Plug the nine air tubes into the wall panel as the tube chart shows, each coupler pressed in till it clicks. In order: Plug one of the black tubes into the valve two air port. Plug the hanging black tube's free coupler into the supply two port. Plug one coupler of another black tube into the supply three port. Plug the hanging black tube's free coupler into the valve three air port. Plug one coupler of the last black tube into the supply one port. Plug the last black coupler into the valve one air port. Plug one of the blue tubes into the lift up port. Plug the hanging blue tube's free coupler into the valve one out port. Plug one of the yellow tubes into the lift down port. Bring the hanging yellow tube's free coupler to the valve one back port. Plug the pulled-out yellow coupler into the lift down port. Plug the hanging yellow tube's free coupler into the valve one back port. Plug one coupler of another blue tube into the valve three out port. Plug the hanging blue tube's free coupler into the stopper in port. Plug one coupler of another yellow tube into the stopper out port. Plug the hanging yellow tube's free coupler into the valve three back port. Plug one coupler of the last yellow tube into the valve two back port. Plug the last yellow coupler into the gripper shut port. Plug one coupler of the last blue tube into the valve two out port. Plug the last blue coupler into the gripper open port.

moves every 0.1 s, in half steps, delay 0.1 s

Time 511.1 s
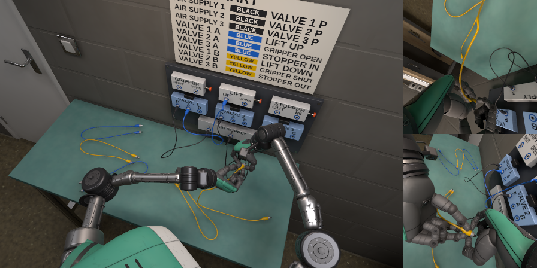C553 R534719376510595470437529572010t517529607i518563607m506545564r490542557l478542551e568686297 L529715371572508569464419547003t515461624i524443625m506443625r490458556l478458551e410718358

Rt500499499m500499507r500499507l500499503
Rt500501500m500500506l501499506
R502498501t500502500r500500504
R504496505r500500502l501499504
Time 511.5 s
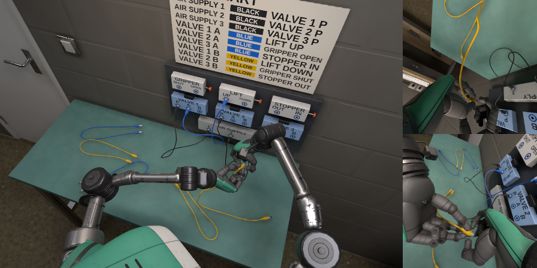C553 R534719376510595470437529572013t517527606i518566608m506543573r490541564l479540557e568686296 L529715371572508569464419547003t515461624i524443625m506443625r490457556l478458551e410718358

R511482519r500500502l500500502
R525470528l500500501
R553472513
R579486489
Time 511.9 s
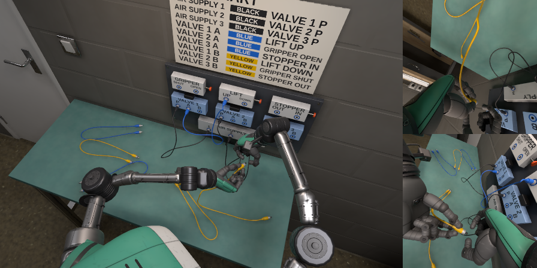C553 R538715380510595470437529572012t517528606i518566608m506543574r490541566l479539559e565685299 L529715371572508569464419547003t515461624i524443625m506443625r490457556l478458551e410718358

R572518470506512499500e552510450
R545548457512524500500e575518425
R527566451514530500500e578526410
R521570449516530501500e567530408 L498498499
